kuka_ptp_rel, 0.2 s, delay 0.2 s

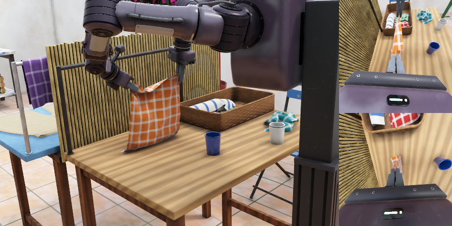R joints 115 31 -116 102 -71 8 77, 521 -134 254, 18 -3 -98, -97 13 -19, 2. L joints 107 47 -127 91 -17 43 -126, 555 94 257, 1 -80 -60, -97 13 -19, 2. Torso joints 795. Camera -448 1068 583, 62 -72 -29, -77 -64 -5

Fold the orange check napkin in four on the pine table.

R: PTP_REL {A1 -1.07, A2 0.53, A3 -0.36, A4 2.41, A5 0.82, A6 -1.60, A7 1.36}
R: GRIP(0.1)
L: PTP_REL {A1 -2.66, A2 2.31, A3 2.52, A4 2.15, A5 -2.78, A6 -2.05, A7 -2.51}
L: GRIP(0.0)
